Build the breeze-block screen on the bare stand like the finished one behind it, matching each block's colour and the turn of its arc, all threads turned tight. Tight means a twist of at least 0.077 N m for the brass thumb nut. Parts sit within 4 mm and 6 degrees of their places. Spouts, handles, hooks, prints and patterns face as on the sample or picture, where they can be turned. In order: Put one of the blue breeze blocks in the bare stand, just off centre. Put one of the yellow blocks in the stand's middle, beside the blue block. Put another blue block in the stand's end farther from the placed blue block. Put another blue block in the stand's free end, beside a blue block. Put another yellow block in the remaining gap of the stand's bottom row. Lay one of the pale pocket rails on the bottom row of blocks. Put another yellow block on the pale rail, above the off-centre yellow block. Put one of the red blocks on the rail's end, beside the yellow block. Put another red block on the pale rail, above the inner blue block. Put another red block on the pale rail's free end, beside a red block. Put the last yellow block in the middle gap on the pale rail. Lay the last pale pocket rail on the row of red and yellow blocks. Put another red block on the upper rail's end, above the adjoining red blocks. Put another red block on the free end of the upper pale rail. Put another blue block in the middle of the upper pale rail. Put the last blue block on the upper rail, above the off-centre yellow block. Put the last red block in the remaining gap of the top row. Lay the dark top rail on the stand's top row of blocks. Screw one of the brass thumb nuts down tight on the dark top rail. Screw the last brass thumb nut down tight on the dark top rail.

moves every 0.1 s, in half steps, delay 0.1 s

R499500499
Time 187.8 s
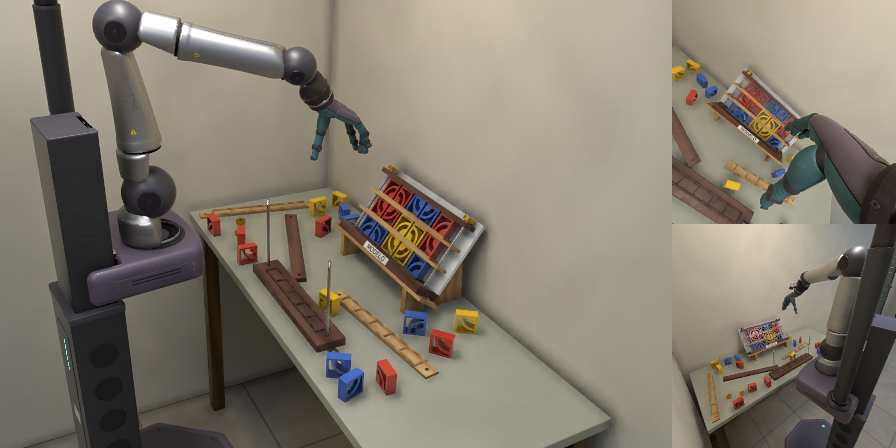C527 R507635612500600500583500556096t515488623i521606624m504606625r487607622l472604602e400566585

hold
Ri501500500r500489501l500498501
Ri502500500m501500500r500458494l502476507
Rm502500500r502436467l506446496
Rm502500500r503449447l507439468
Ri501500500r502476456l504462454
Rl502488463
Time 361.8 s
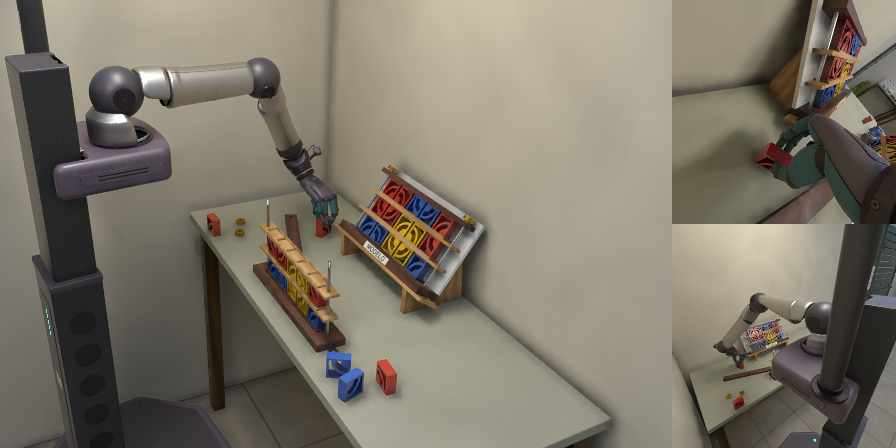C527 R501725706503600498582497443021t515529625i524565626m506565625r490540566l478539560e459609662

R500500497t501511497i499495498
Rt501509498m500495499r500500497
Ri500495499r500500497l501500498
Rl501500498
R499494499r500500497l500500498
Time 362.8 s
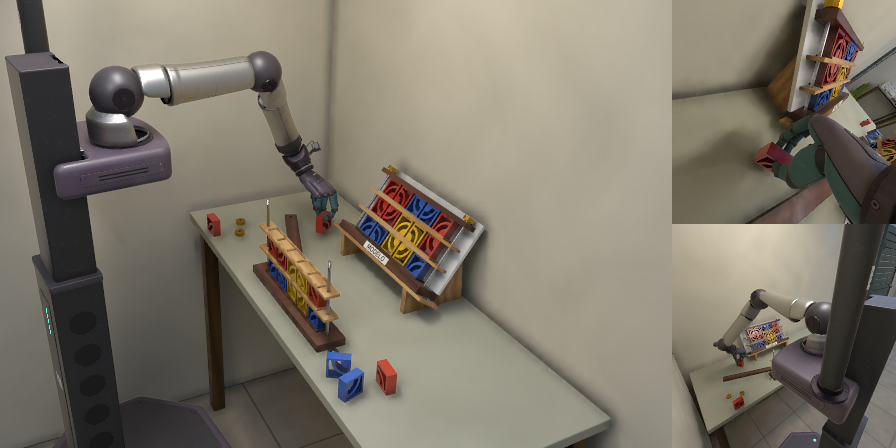C527 R500720705503600498584497446018t516531624i524564625m506564625r491541558l479540553e460605661

R475416408500460500500r499501499l500501499
R468416391500456500500
R463422382500454500500e503378406
R461426378501456501500m500496498r500502499l500501499
R461430375499458501500
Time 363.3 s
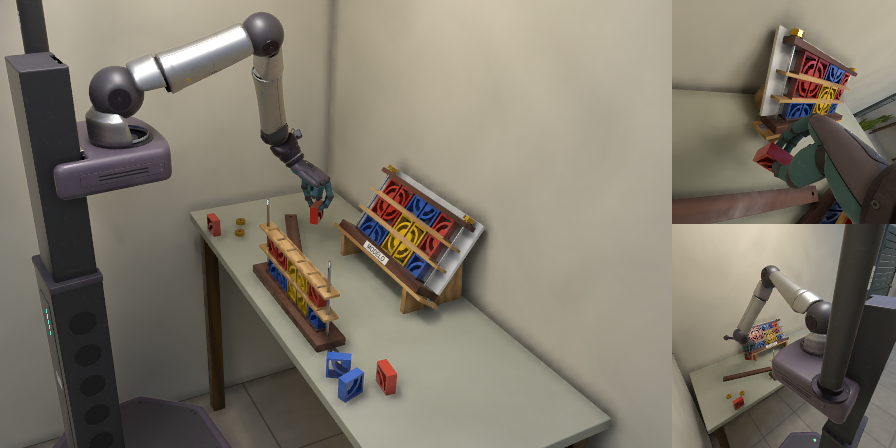C527 R495703685504600500596496472018t516531624i524564625m506564625r490542556l478541552e462579647

R464430375499458501500
R464430377499458501500
R466430376500458500500e463412379
R466434376500458500500e457420371
R463438376500458500500e448428363
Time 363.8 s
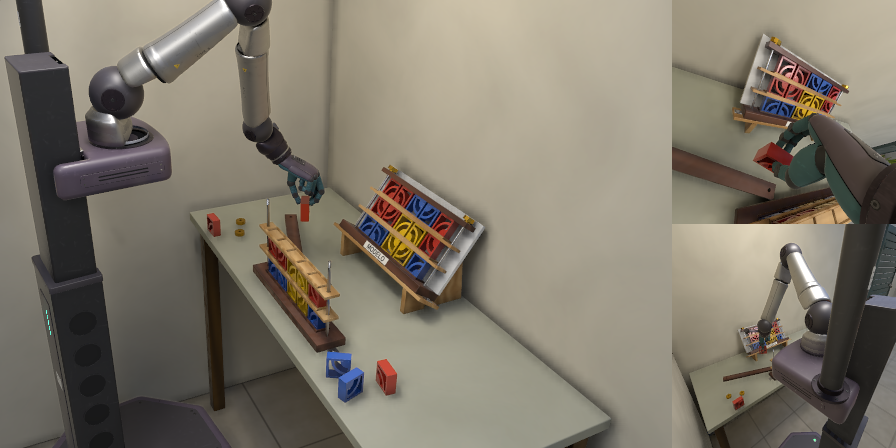C527 R487688660504600500600496503018t516531624i524564625m507564625r490543556l478542551e457558625

R456448386500460503500e444440370
R447462403500462503500
R442484424499464501500
R443504444500466500500
R451518465500468500500
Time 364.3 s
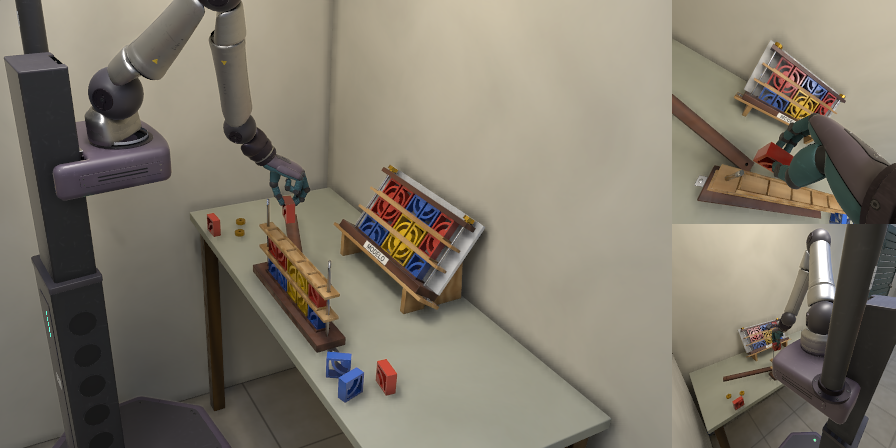C527 R477680639503600501595497530018t516531624i524564625m507564625r490543556l478542551e446547599

R466524481503472500500
R478522491500478500500
R490514496500486500500
R496506499
hold
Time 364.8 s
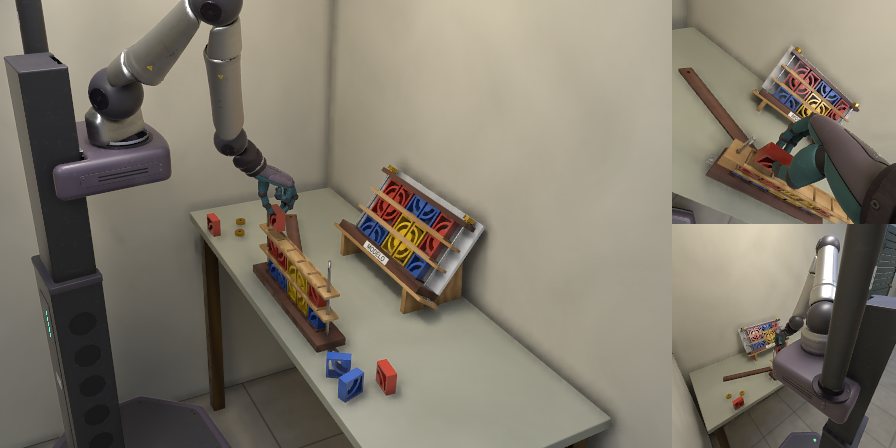C527 R472684636503600501589497546018t516531624i524564625m507564625r490543556l478542551e447551587

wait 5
R497500500
hold
R496500502
hold
hold
hold
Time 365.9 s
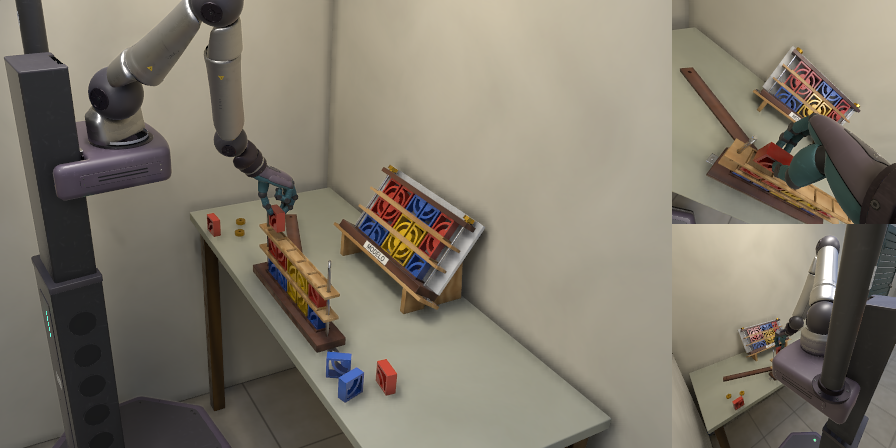C527 R471684636503600501589497546018t516531624i524564625m507564625r490543556l478542551e447552587

R499510499
R499520499499500499500
R499526499
R497524500
R497516500
R497510500t501507498i499497499
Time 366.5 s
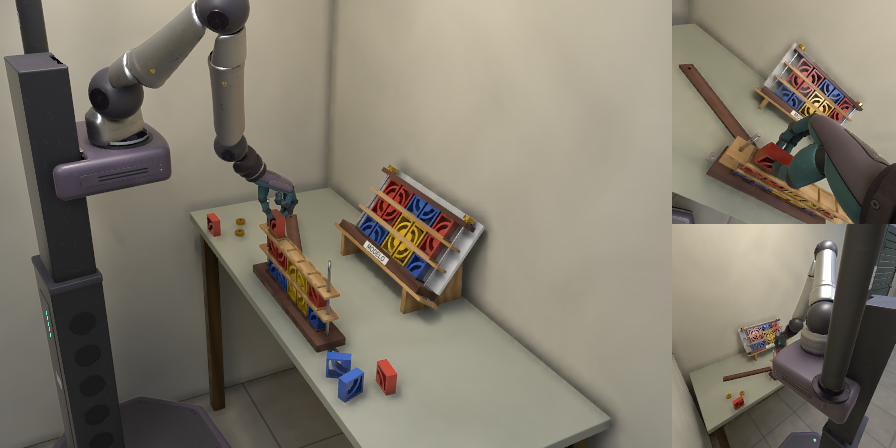C527 R471688636503600501589497546018t516531624i524564625m507564625r490543556l478542551e450556587

R499504499t500502500i500499500m500499500
R499502499t500499500i500501500m500501500
Rt500497500i500503500m500503500
Rt500495500i500505500m500505500
Rt500493500i500507500m500506500r500498504l500498503
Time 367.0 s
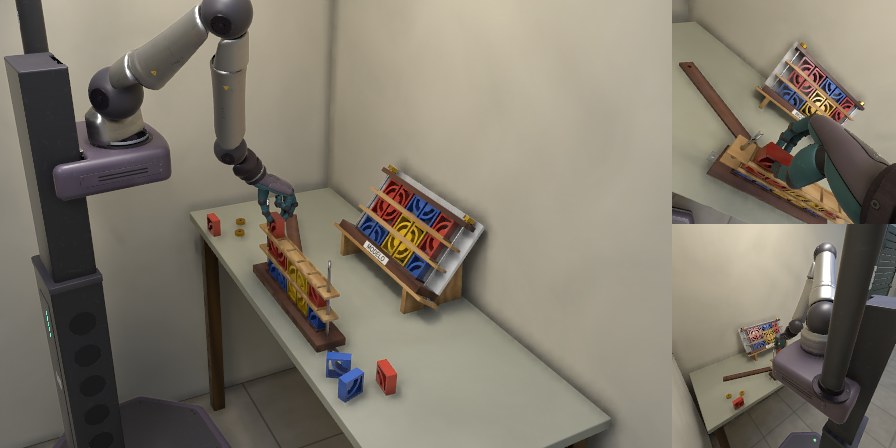C527 R471689636503600501589497546022t516529624i524565625m507565625r490543556l478542551e452557587

Ri500504500l500499503
Rr500498507l501498506
Rr500500504l501499503
R497494500r500500502
R497484500r500500502l500500502
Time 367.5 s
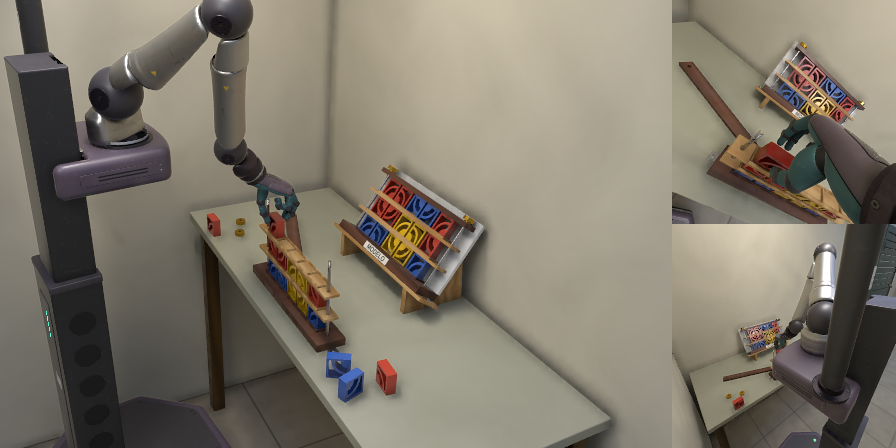C527 R471690636503600501589497546034t515522624i524571625m507571625r490541562l478540556e452557587

R496468502
R496454504r500500502
R493442517r500500502l500500502
R484434539e452434543
R477438562499500499500
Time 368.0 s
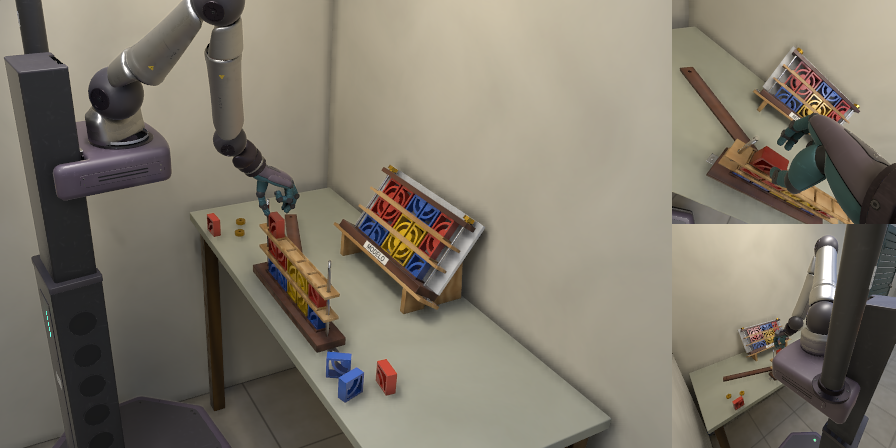C527 R471683637503600501589497546034t515522624i524571625m507571625r490541565l478540558e447550589

R469452580497498497500r500499501
R463476593496498496500
R456504600496498496500
R447530602493498496500l501499500
R437550602491498495500e559564632
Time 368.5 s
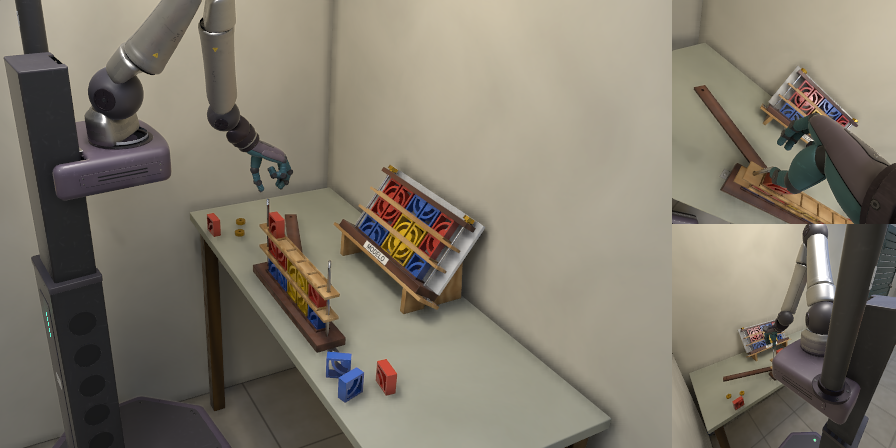C527 R465675653505600499588496547034t515522624i524571625m507571625r490540566l478540559e443542607

R428562596490498494500
R418568590490496494500
R412568585490496494500
R406568582491496495500e518602649
R406566582491498495500e500604644
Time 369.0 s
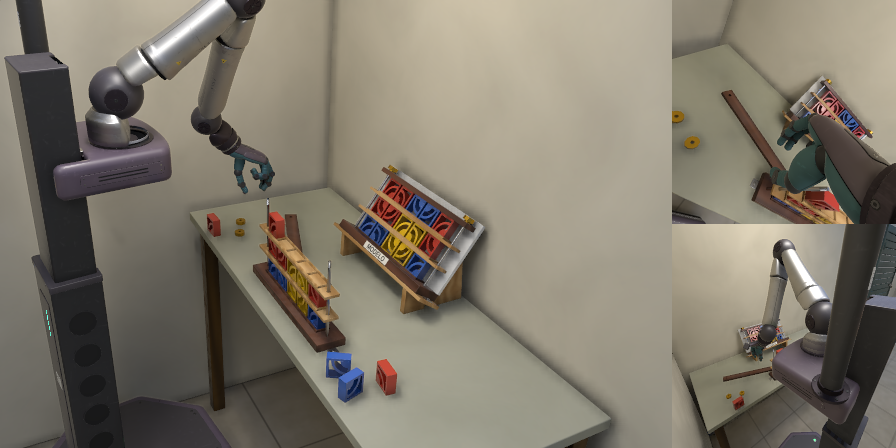C527 R451687673509599492587496549034t515522624i524571625m507571625r490540566l479539560e454558637

R406568579493498496500e483606637
R407568578493498496500e469604628
R408570579494498495500e456604622
R411572576494498495500e450600611
R417576573496498496500e445600598
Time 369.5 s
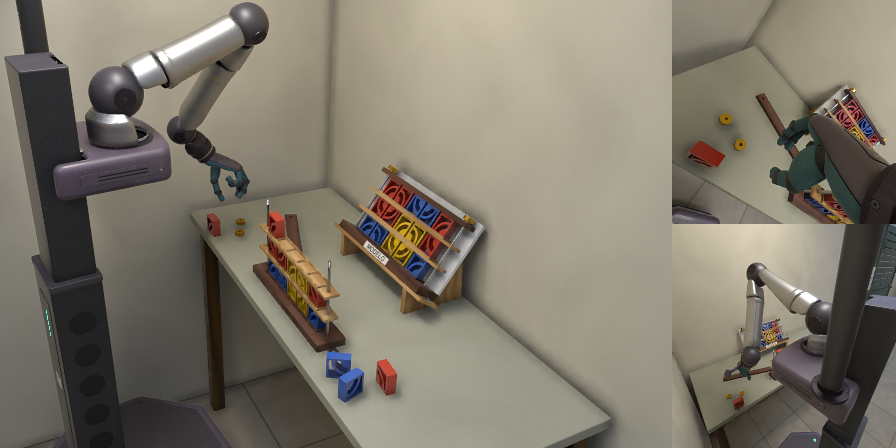C527 R433701691512598486586496550034t515522624i524571625m507571625r490540566l479539560e451579665

R431574559496498496500
R452568543
R472552523497500497500
R488532511
R496514502
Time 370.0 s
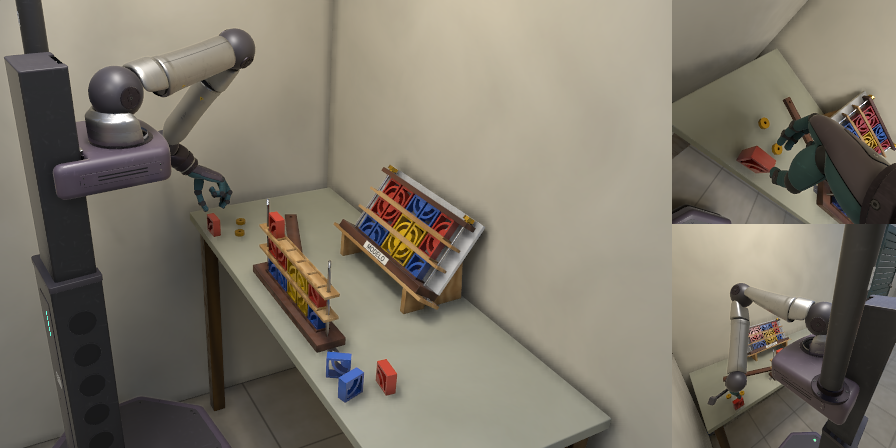C527 R420716703515597483586496551034t515522624i524571625m507571625r490540566l479539560e442597681

R499504499
hold
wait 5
R501498496
hold
hold
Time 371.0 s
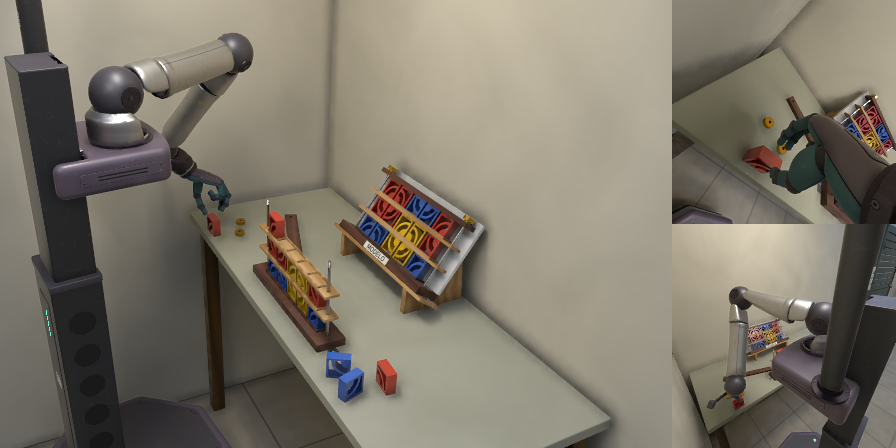C527 R419718703515597483586496551034t515522624i524571625m507571625r490540566l479539560e441599682

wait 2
R500506497
R500514497
R500524497500500503500
R500530497t500504500i500495500m500496500
R500530497i500491500
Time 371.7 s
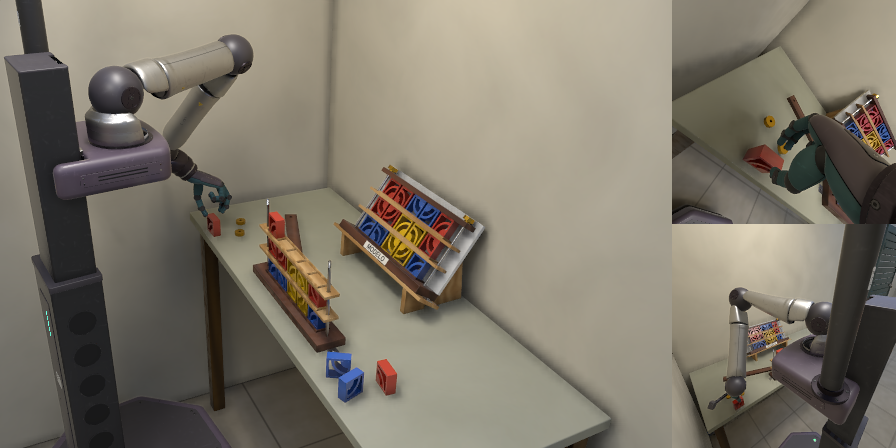C527 R419720703515597483586496551034t515522624i524571625m507571625r490540566l479539560e441600683

R500524497500500500500t499504500i500496500m500496500
R500514497t499504500i500496500m500496500
Rm500496500
Rt500504500m500496500
Rt501500500i500501500m499500500
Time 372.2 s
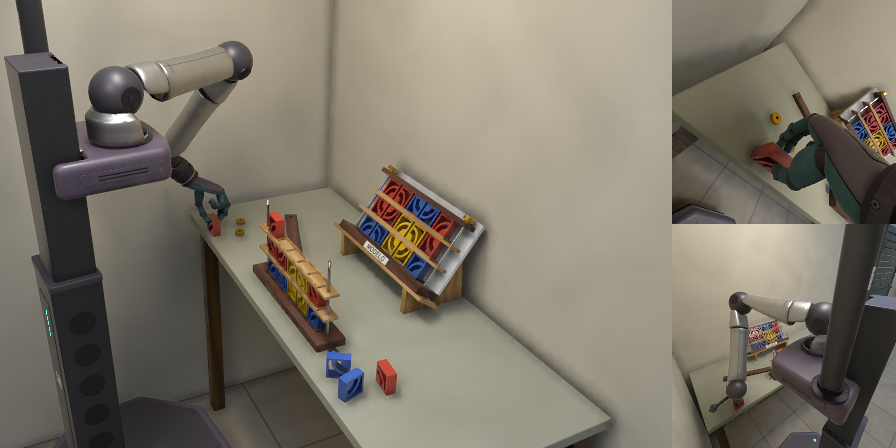C527 R419725703514597482586497551022t515528624i524564625m507565625r490540566l479539560e440604683

Rt501504499i500498500m500499500r500501499l500500499
Rt501509498i499496499m500497499r500500497l500500498
Rt501510497i499495498m500496498l501500497
Rr500500497
R500494497t500510498i499494499m499495499r500500497l501501497
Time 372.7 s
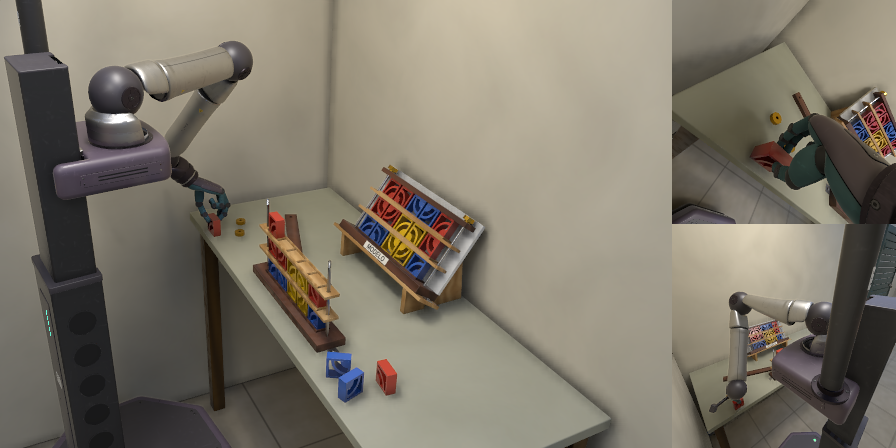C527 R419725703514597482586497551018t515530624i524563625m506564625r490540564l479539558e440604683

R500484497m500495499r500500497
R504472496r500500497l500500498
R512462489r500500497l500500498
R531454477e529458470
R554444460t501510497r500501497l500501498
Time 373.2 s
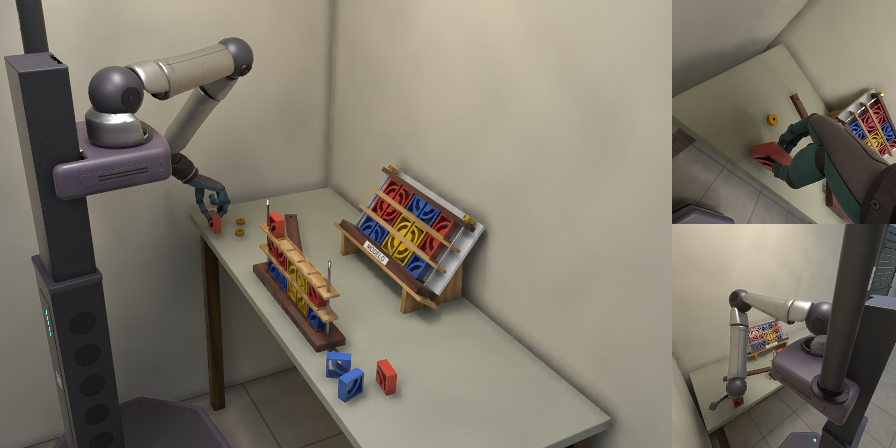C527 R420722703514597482586497551018t515530624i523562625m507563625r490540560l479539554e441601682

R577438443
R592434432
R602434427r499501499l500501499
R605436427500502500500e547408402
R606438426e539410396
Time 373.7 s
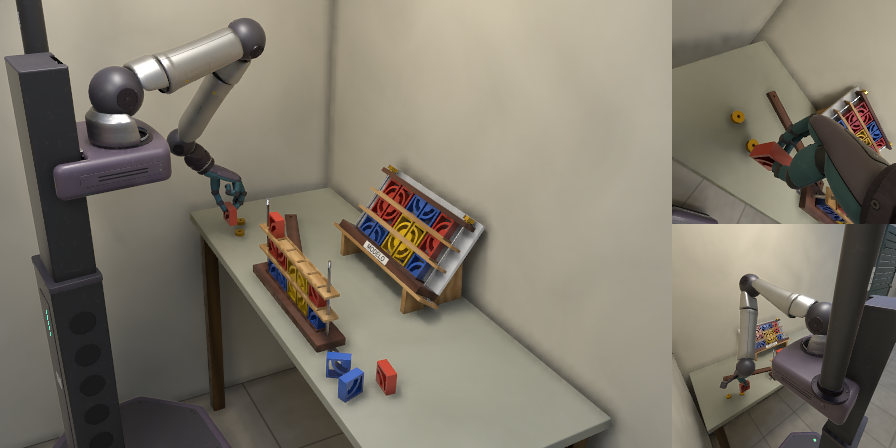C527 R435709692514597483586497551018t515530624i523562625m507563625r490541557l479541552e451585669

R607440424r500502499l500501499e530412390
R607442424e519412391
R609442423e507414389
R607444421500502500500e499420392
R606446417e491424393
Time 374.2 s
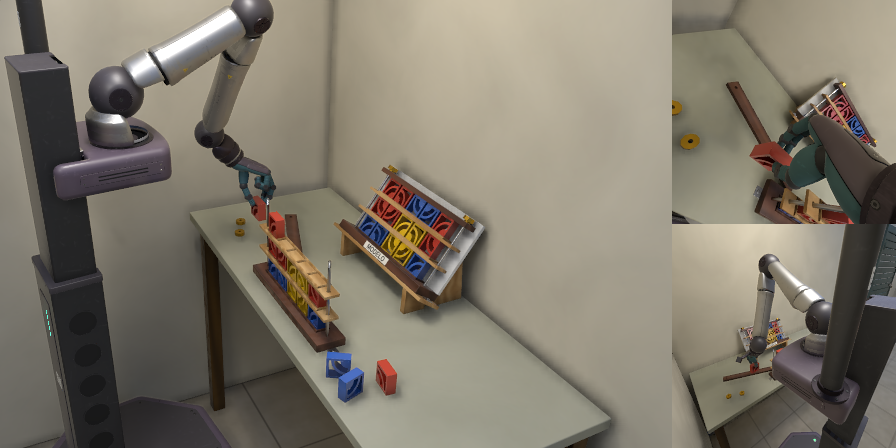C527 R457697676514597482586497551018t515530624i523562625m507563625r490543556l478542551e456567647

R598448410e485432396
R592450402500502500500e480438396
R584452393e474444397
R572454385e471454394
R561460377500502500500e469458393
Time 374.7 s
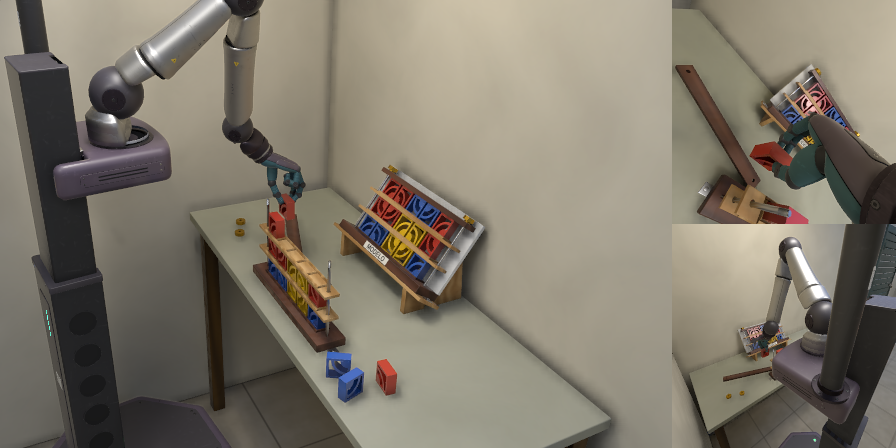C527 R478687658513597482587497549018t515530624i523562625m507563625r490543556l478542551e453552625

R549464370e468466391
R541472366500502500500e468476389
R537478362e465484386
R533484361501502499500e462494383
R531490359e460502382
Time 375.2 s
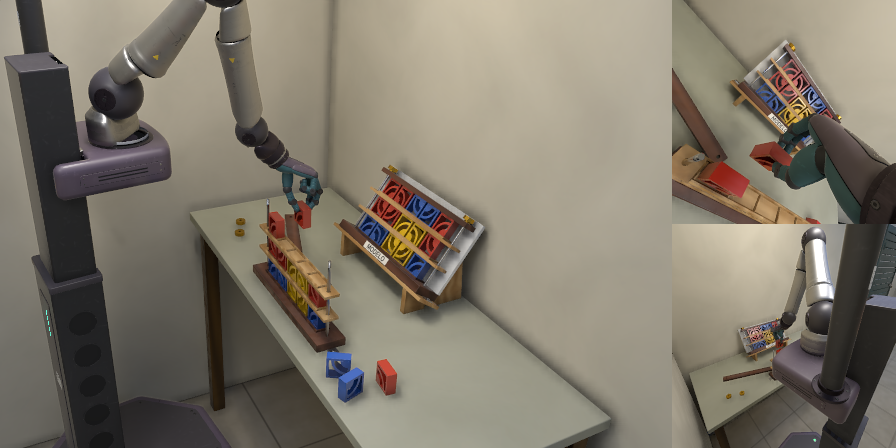C527 R488680631513597482587497549018t515530624i523562625m507563625r490543556l478542551e446545602

R530496361499502499500e459510381
R530502361499502499500e457520379
R530508364
R530514366
R527520382500502500500
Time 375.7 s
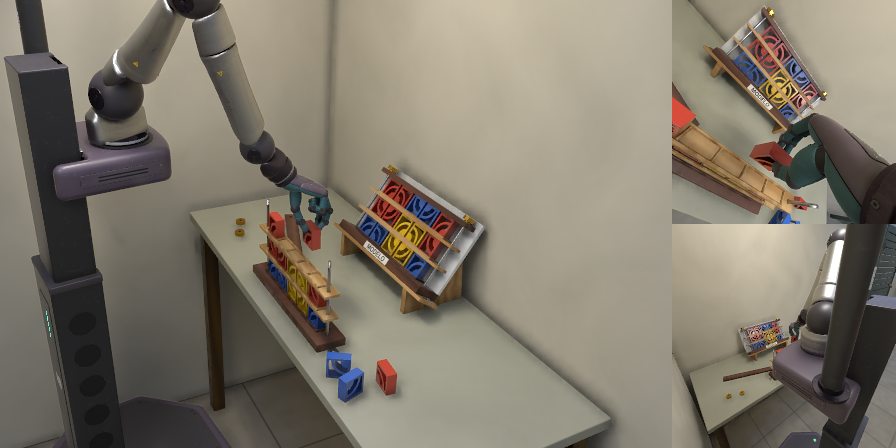C527 R495679602513597482588497547018t515530624i523562625m507563625r490543556l478542551e437548577

R520524405
R513524437
R507516468
hold
R500502500
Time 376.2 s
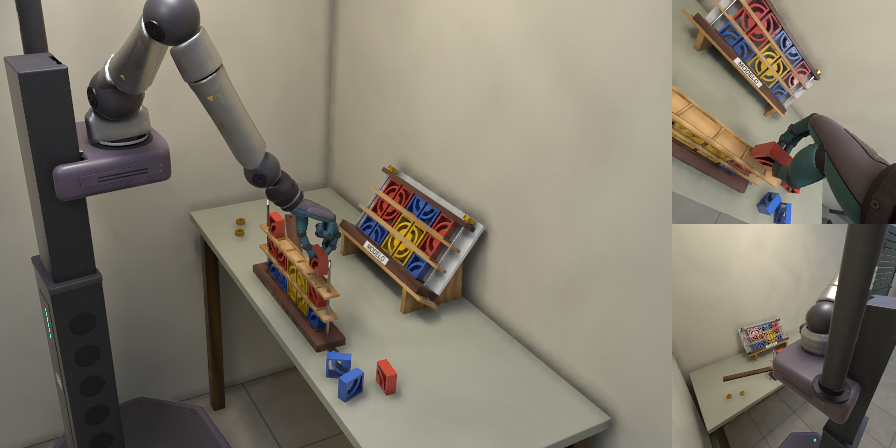C527 R499684583513597482588497547018t515530624i523562625m507563625r490543556l478542551e431556561

hold
hold
hold
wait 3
R495498503
hold
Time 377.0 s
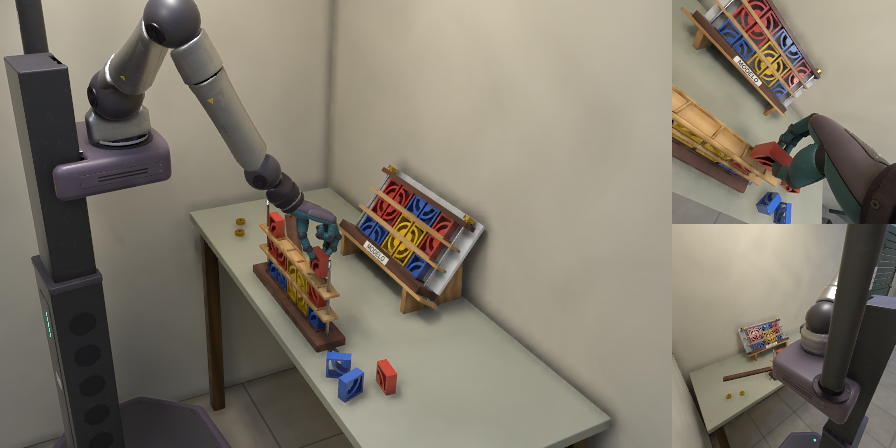C527 R499685583513597482588497547018t515530624i523562625m507563625r490543556l478542551e431557561

hold
hold
hold
R499504501497500500500
R497508503494500500500
R499516504492500501500
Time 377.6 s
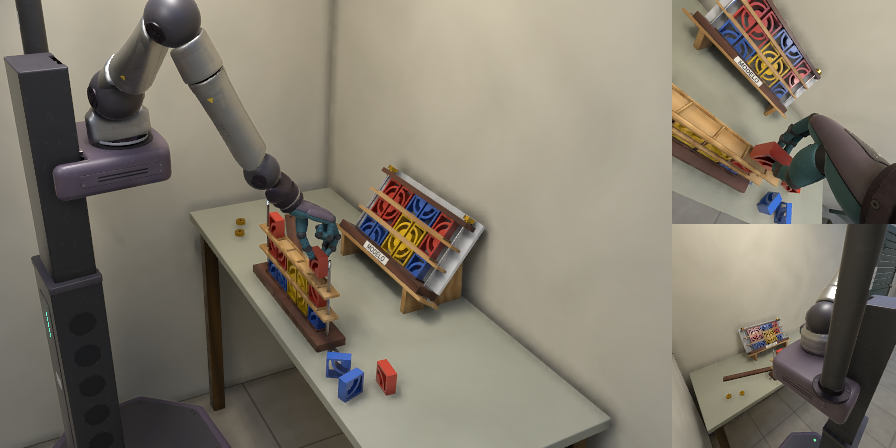C527 R499685583513597481588497547018t515530624i523562625m507563625r490543556l478542551e432556561

R499518504492500501500
R499520501
R497516500
R497512500
R497508500t501507498i500497499m499496499
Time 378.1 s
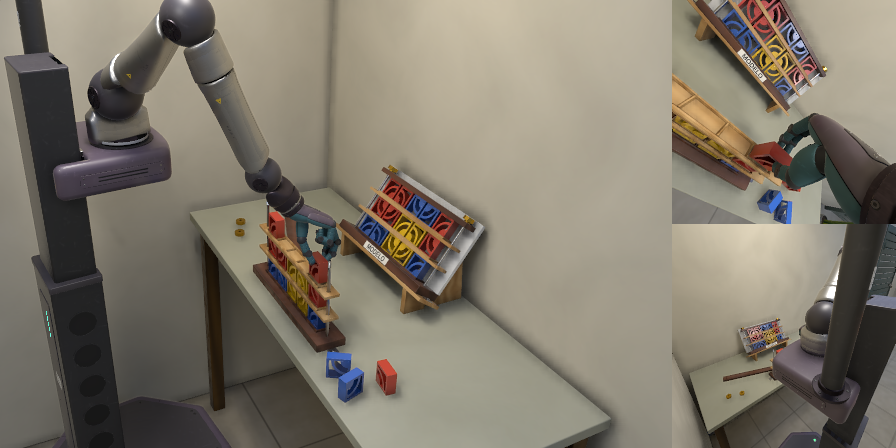C527 R499688583513596477588500547018t515530624i523562625m507563625r490543556l478542551e437557566

Rt500502500i500499500m500499500
R499502501t500499500i500501500m500501500
Rt500497500i500503500m501503500
Rt500495500i500505500m500505500
Rt500493500i500508500m500508500r500498504l500498504
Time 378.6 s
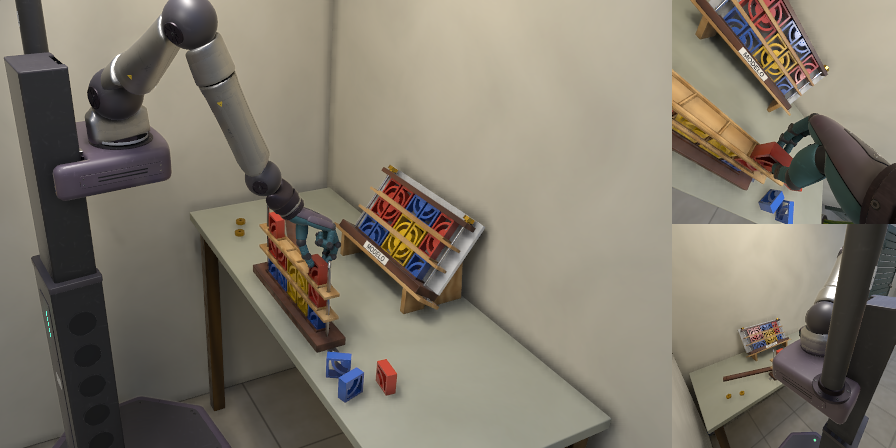C527 R499690583513596477588500547022t515527624i523564625m507565625r490543556l478542551e438558565

R497498500499500499500t500495500m500506500r500499504l500499503
Rm500503500r500498507l501498506
hold
Rr500500503l500500503
R499494501r500500502l500500502
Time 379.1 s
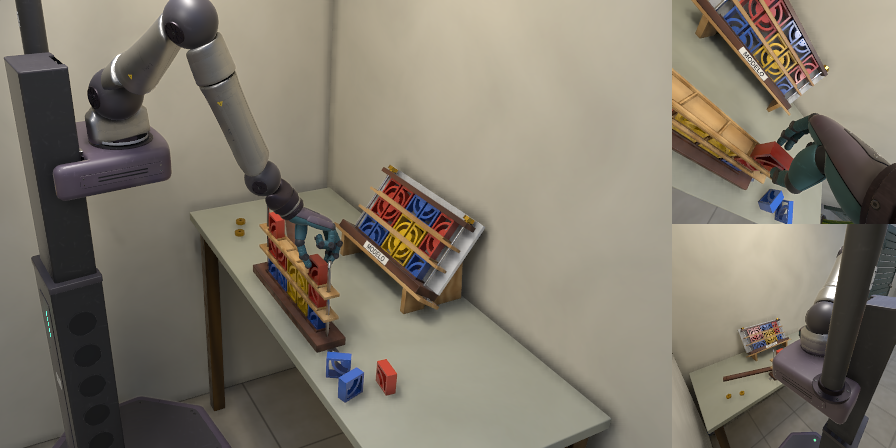C527 R499690583513596476588500547035t515522624i523571625m507572625r490541563l479539557e438558566

R499482501r500500502l500500502
R500466500
R501450496501504501500r500500502
R506444487501510501500
R513444474504522501500
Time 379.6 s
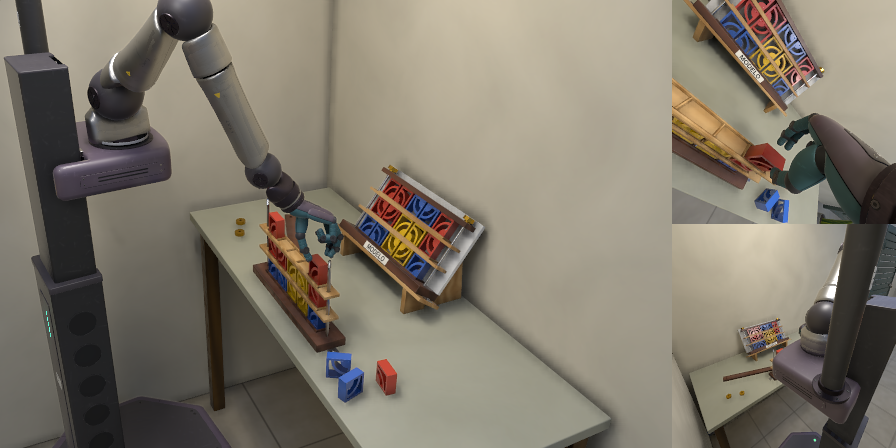C527 R499684583512596477589500546035t515522624i523571625m507572625r490541566l478540559e436555567

R523452456507532501500
R533460438509540502500
R539476420509544502500
R543498407509546502500
R538522400508546499500
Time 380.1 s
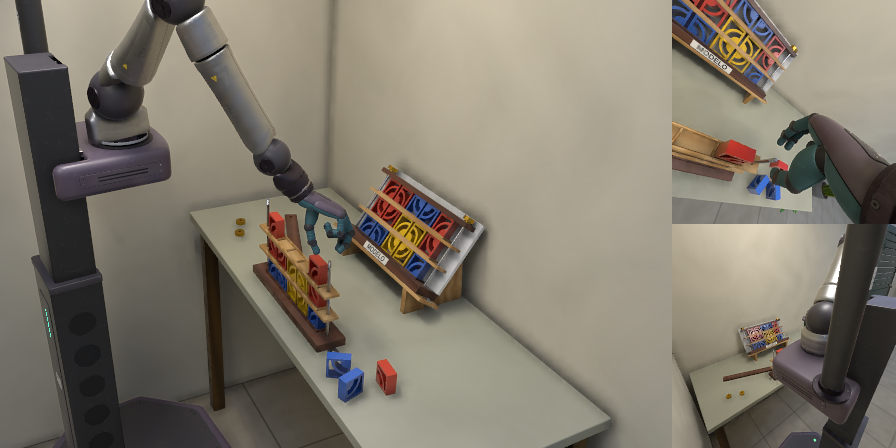C527 R505676571506598479597499523035t515522624i523571625m507572625r490541566l478540559e432548570

R535544400508548499500
R530560403510548498500
R527572409510548498500
R525580415508548497500
R522584418508548497500
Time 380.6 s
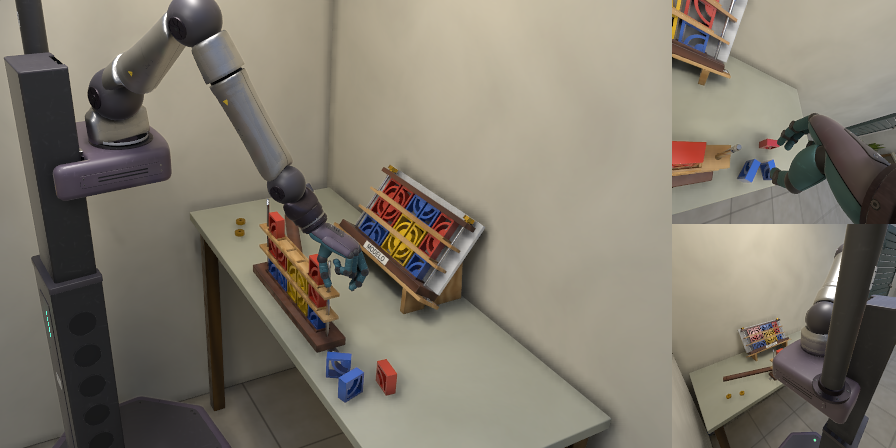C527 R512687551500599486599498488035t515522624i523571625m507572625r490541566l478540559e440558568

R522588421507548495500
R521590422507548495500
R518590428507548495500
R517586435508550494500
R512576447507548493500
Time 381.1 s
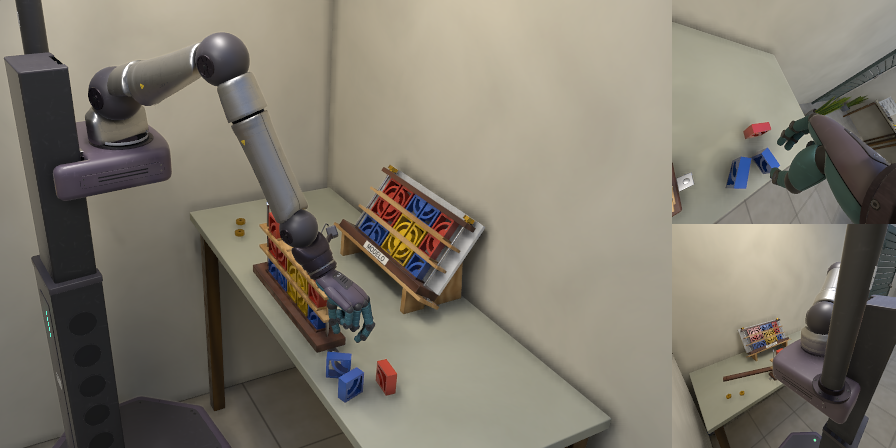C527 R516706535498600493589498455035t515522624i523571625m507572625r490541566l478540559e452575568

R509566460507548493500
R504550474505542494500
R502534486502534494500
R500518494501522496500
R499508499500512497500
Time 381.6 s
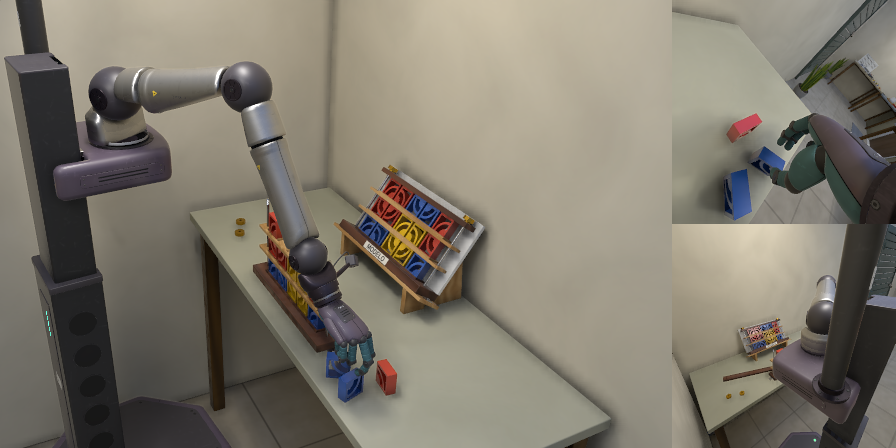C527 R518718528502600497571497430035t515522624i523571625m507572625r490541566l478540559e461590575

hold
R497500500500502500500
R497498500
hold
hold
hold
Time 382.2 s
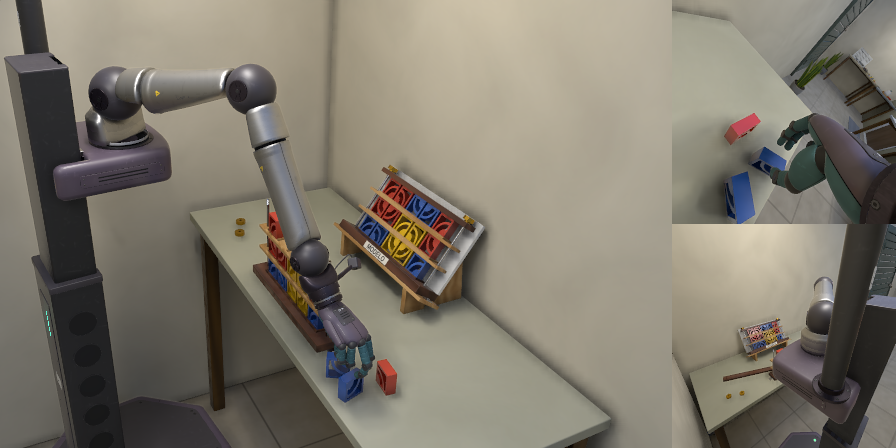C527 R518719528502600497568497427035t515522624i523571625m507572625r490541566l478540559e463592578

R497504500
R499512501
R499524501
R500532500t500505500i500495500m500495500
R499528499
R497522500i500495500m500495500
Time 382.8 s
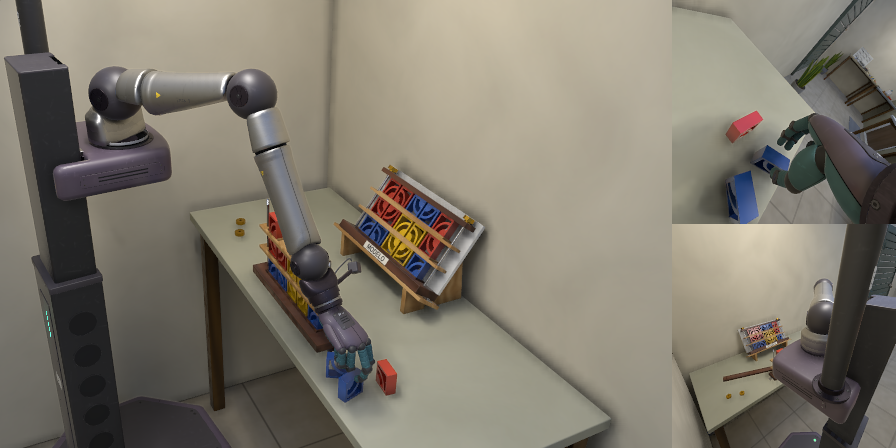C527 R518722528502600497569497427033t515522624i523571626m507571625r490541566l478540559e464595578

R497512500t500504500i500494500m500495500
Rt500504500i500496500m500496500e495506488
Rt500504500
R497500500t500502499i500498499
Rt501506499i500496499m500497499r500500498l501500499
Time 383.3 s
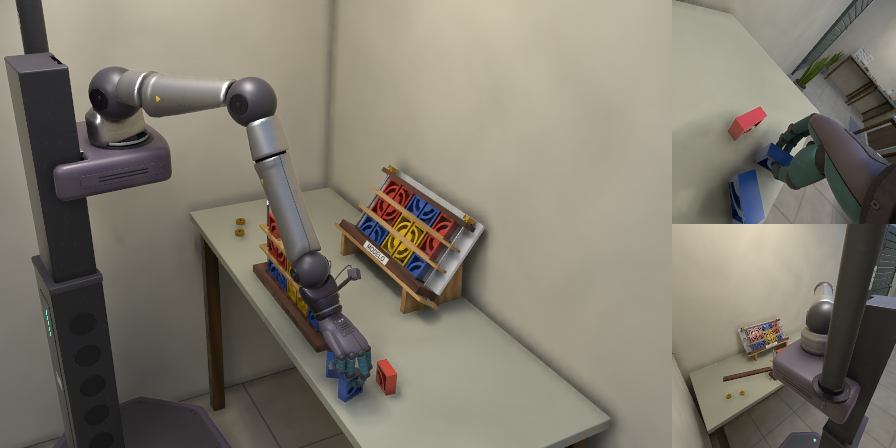C527 R518725528502600497568497427020t515528624i524564626m507564625r490541566l478540559e463598577

Rt501510497i499494498m499495498r500500497l501500497
hold
Rt501511497i499494498m499494498r500500497
R497492500r500500497l500500498
R497480500m500495498l500500498
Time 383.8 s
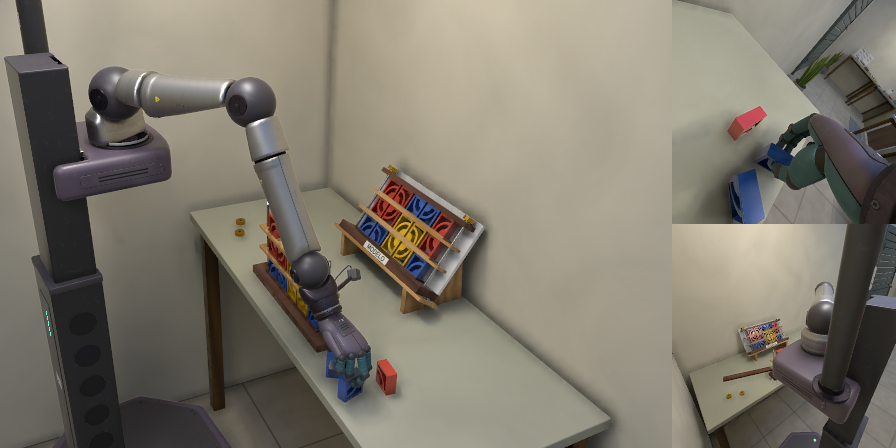C527 R518725528502600497569497427018t515529624i523562625m506563625r490541563l479540556e463598576

R491458498499494499500r500500497l500500498
R483434495499488499500l500501498
R467416498500478500500r500501497l500501498
R450408509500468500500
R438406531501460499500r500501498l500501498
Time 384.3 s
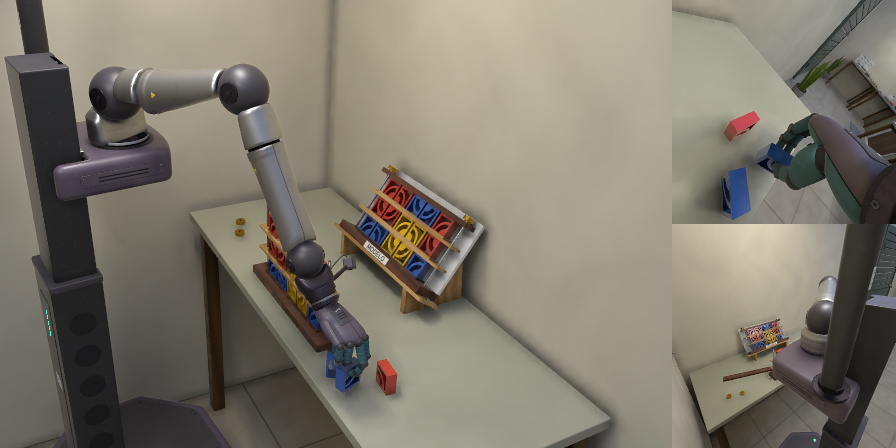C527 R516717527502600497572496431018t515529624i523562625m506562625r490541559l479541553e459589571

R430408558501456499500
R427412582501454499500r499501498
R427418601501456501500
R429426611501456501500
R431432618501456501500
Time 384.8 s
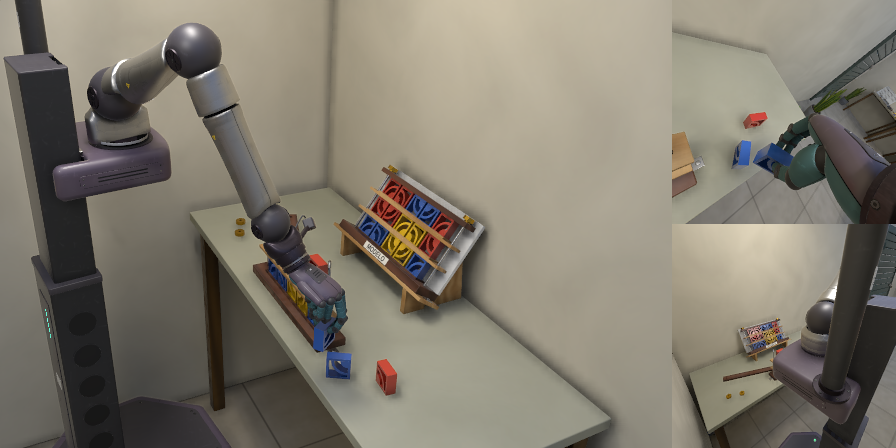C527 R503698539504600498589496455018t515529624i523562625m506562625r490542556l478542551e439568558

R434436620501456501500
R438438624501456499500
R443442628503456500500
R447448632501454501500
R456456634501454501500
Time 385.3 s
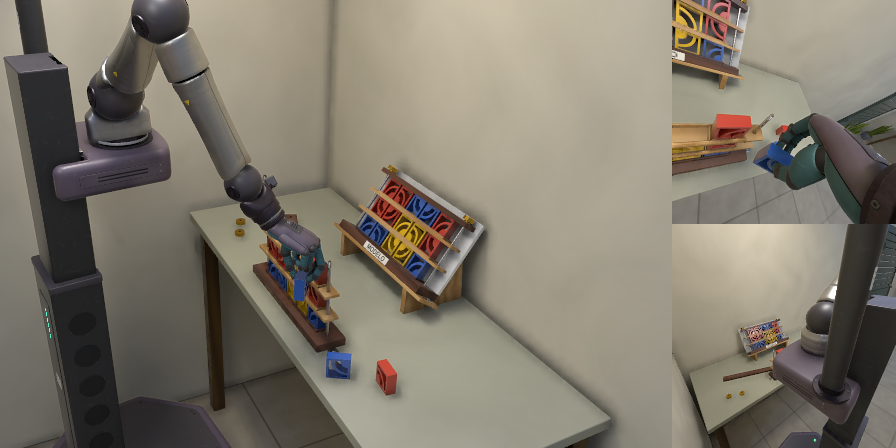C527 R490685564504600499599496485018t515529624i523562625m506562625r490542556l478542551e426554559

R466466641500454500500
R477480643500454500500
R489496645501454501500
R498510632501454501500
R504524610501456501500
